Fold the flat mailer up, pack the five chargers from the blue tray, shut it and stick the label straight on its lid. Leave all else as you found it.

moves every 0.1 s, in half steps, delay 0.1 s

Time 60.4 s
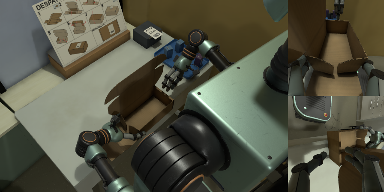C553 R539711423452572451449431448045t500468646i512531647m488531646e613676387 L495722381563547562571500429114t500566645i512435647m488435646e505680282

R537544510472500528500
R527548499471506522500
R516532496458526493500
R507512496444546457500t500496500i500504500m500504500
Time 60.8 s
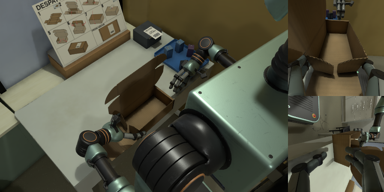C553 R545719424440554440458416466046t500468646i512531647m488531646e619674390 L495722381563547562571500429114t500566645i512435647m488435646e505680282

R502498499438554438500t500488500i500512500m500512500
R499498498436558434500t500480500i500520500m500520500
R499498498437558436500t500474500i500526500m500526500
R501498497434558435500t500472499i500528499m500525500
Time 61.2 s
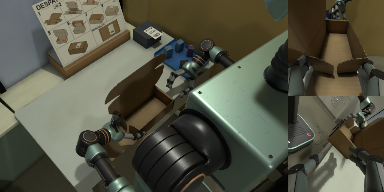C553 R545719424440553440422445530081t500450646i512548647m488548647e619674390 L495722381563547562571500429114t500566645i512435647m488435646e505680282

R502498499433558433500t500477500i500522500m500524500
R499500498436554439500t500485500i500515500m500517500
R486504496458534463500t500494500i500509499m500510499
R472508494478514489500t500496500
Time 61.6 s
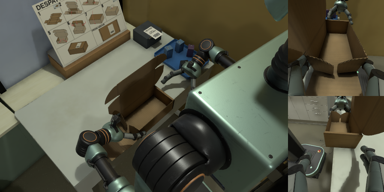C553 R545719424440552440428496569126t500427646i512571647m488572647e619674391 L495722381563547562571500429114t500566645i512435647m488435646e505680282

R465510494491502505500i500502500
R464510492495500507500i500501500
R470508486
R475504479
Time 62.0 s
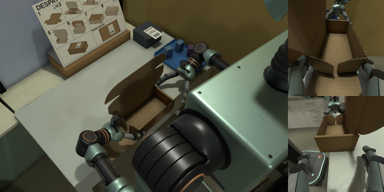C553 R537722422437547438429500571126t500424646i512574647m488574646e611674391 L495722381563547562570499429114t500566645i512435647m488435646e505680282

R474500473
R472500468
R469500467
R471498470t500505499i500496500m500495500 Lt500494501i500505501m500506501
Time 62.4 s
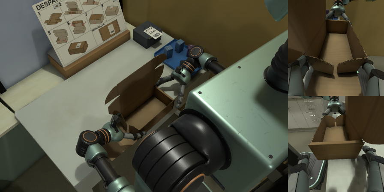C553 R531722416437547438429500571126t500424646i512574647m488574646e608676386 L495722381563547562571500429114t500566645i512435647m488435646e505680282

R481496481t500513499i500488500m500487500 L503498501501500502500t500498501i500502501m500502501
Ri500488500 L498498496t500501500i500499500m500499500
Rt500505500i500501500m500501500 L474490473t500502500i500498500m500497500
Rt500499502i500502501m500501501 L449484446499500503500t500497500i500501500m500502500
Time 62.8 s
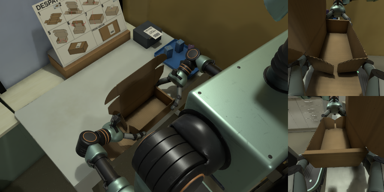C553 R528722414437547438430500571116t500433645i512566646m488566646e607677384 L493722379562547562570500429117t500568645i512434647m488434646e504680280

Rt500502504i500499503m500497503 L451480442501496515500t500493501i500504501m500505501
R501498497i500493503 L469480451502494530500t500489502i500508502m500509502
Rt500507501i500491502m500493501 L488480461503492537500
Rt500508501m500494500 L492482463503492537500t500497499i500505499m500506499
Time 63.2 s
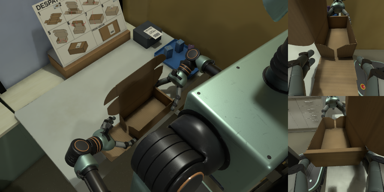C553 R528722413437547438430500571120t500431647i512569647m488566648e607677384 L486719369553555564572511431104t500560646i512439648m488439648e499677269

Rt500508501i500493501 L494484467503492537500t500495499i500508499m500508499
Ri500496501 L494486471503492537500t500495499i500507499m500508499
L496488475504492538500t500493499i500510499m500511499
L500490478504492538500t500493500i500511500m500511500
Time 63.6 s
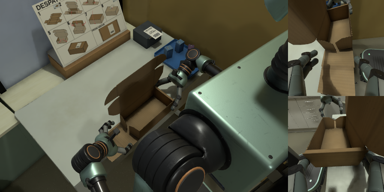C553 R528722414437547438429500571116t500433646i512567647m488565647e607677385 L483716362530566569569534436087t500553646i512448647m488449647e504672253

L503492480503492539500t500493500i500511500m500512500
L503494480502492538500t500493500i500510500m500505500
L503496480502492538500t500493500i500505500m500505500
L503498480504490538500t500493500i500504500m500503500
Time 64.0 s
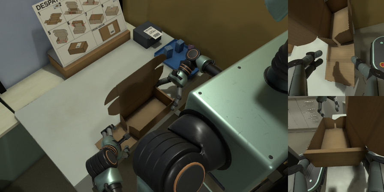C553 R529722414437547438429500571116t500433646i512567647m488566647e607677385 L483715358508570571561553441068t500545646i512460647m488459647e515669247

L505500479504490538500t500503500
L504504478503492539500t500498500i500506500m500506500
L504506478503492539500t500499500i500501500m500501500
L505506479502492538500t500493500i500502500m500502500
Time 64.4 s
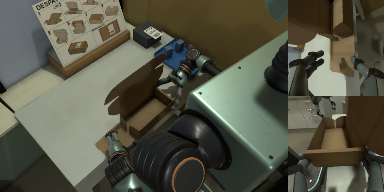C553 R529722414437547438429500571116t500433646i512567647m488566647e607677385 L483715354484568572547569445062t500543646i512464647m488464647e535666246

L507508478503490539500t500497500i500498500m500498500
L505514479503492537500t500498500
L500536479502494530500
L498554483502494521500
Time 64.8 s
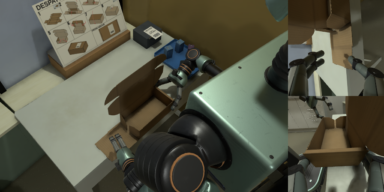C553 R529722414437547438429500571116t500433646i512567647m488566647e607677385 L483719350464560572531580449060t500539646i512462647m488462647e551660249

Rm500494502 L497542490501496511500
hold
L499500498
hold
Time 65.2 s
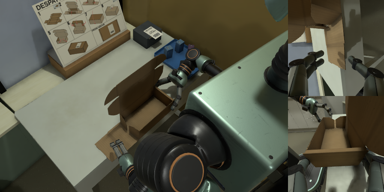C553 R529722414437547438429500571116t500433646i512567647m488566647e607677385 L483725349460558571527582449060t500539646i512462647m488462647e552660250

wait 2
R501498497
R503498496 L501498497
hold
R501498497
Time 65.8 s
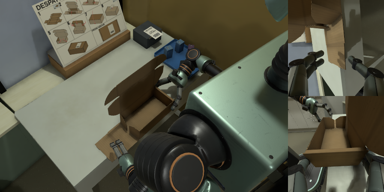C553 R529722413437547438430500571116t500433646i512567647m488566647e607677384 L483725349460558571528582449060t500539646i512462647m488462647e552660250

hold
hold
L497506495
L491512496502498499500
L478510509
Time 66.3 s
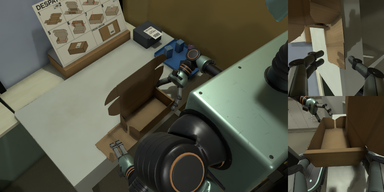C553 R529722413437547438430500571116t500433646i512567647m488566647e607677384 L482726348460558571528582450060t500539646i512462647m488462647e550661249

L470496525
L478462523501502502500
L495428512504502503500
L509416509506504503500
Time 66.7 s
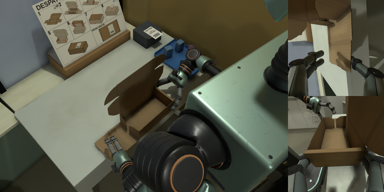C553 R528722413437547438430500571116t500433646i512567647m488566647e607677384 L478719353460556572527583451060t500540646i512462647m488462647e548663250

L518418513512508505500
L526426520515514508500
L531434524518520509500
L533444528520524508500t500499500
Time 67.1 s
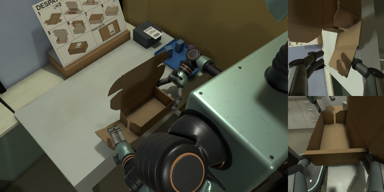C553 R529722413437547438430500571117t500433646i512567647m488566647e607677384 L483704357464547581519588457061t500540646i512462647m488462647e553659250

L533454528522526507500
L534466525522528507500
L533472523522528507500
L530480523522530504500
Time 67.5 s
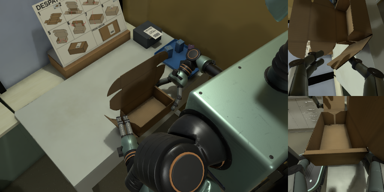C553 R529722413437547438430500571117t500433646i512568647m488566647e607677384 L490696363479533592507594467060t500539646i512462647m488462647e551660248

L526484520522530502500
L524488519522528502500t500499499
L526492523519528501500
L538498541512518501500
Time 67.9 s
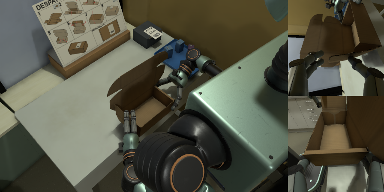C553 R529722413437547438430500571117t500433646i512568647m488566647e607677384 L496693368498519598500598481060t500539645i512462647m488462647e542664247

L541504553
L510518524502502499500
L474538484
L458564472t500501501
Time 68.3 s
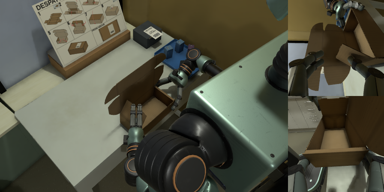C553 R529722414437547438430500571117t500433646i512567647m488566647e607677384 L498697373501517598499598483059t500538645i512462647m488462647e543667253

R497496495500500500500 L468578483
L486554494500498500500
R503500501
L503500501i500502500
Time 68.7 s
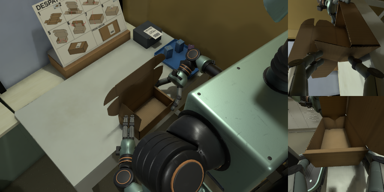C553 R529722413437547438429500571117t500433646i512567647m488566647e607677384 L493708370501517599500599483061t500539646i512460647m488462647e536669253

hold
L502500499497500499500t500496500i500504500m500504500
L503504505487502500500t500495500i500505500m500505500
L503508514473504501500t500495500i500505500m500505500
